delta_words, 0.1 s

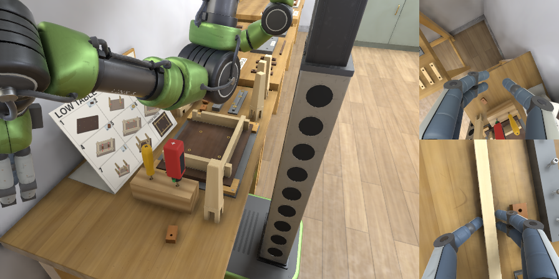R -70 626 1149, 20 94 28, 90 -7 -42, 21, tips 0 -19 145, 12 18 146, -12 18 146. L -281 298 262, -21 97 -13, -63 -3 78, 24, tips 0 32 145, 12 -8 146, -12 -8 146. Base. Camera 1413, 0 61 79, 100 0 0

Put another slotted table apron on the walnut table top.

R close 9t500505500i500495500m500494500 L right 0 close 1t500500500i500499500m500499500 B500500500
